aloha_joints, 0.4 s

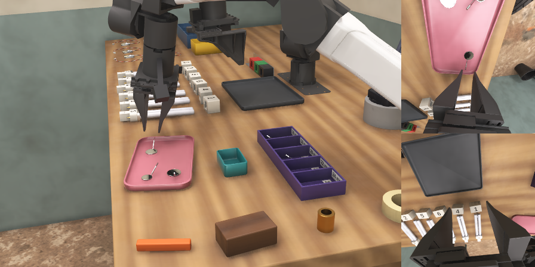R joints 23 2 104 75 89 19, 268 -195 117, -3 0 -100, -5 100 0, 75. L joints 40 56 38 73 87 -63, 480 -12 49, 13 -18 -97, 96 -21 17, 24. Camera 529 770 368, -16 -90 -40, -98 20 -5
[0.695, 0.981, 0.663, 1.278, 1.513, -1.096, 0.32, 0.393, 0.029, 1.818, 1.317, 1.558, 0.338, 1.00]

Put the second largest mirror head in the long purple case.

[0.694, 0.946, 0.817, 1.159, 1.501, -1.108, 0.24, 0.393, 0.029, 1.818, 1.317, 1.558, 0.338, 1.00]
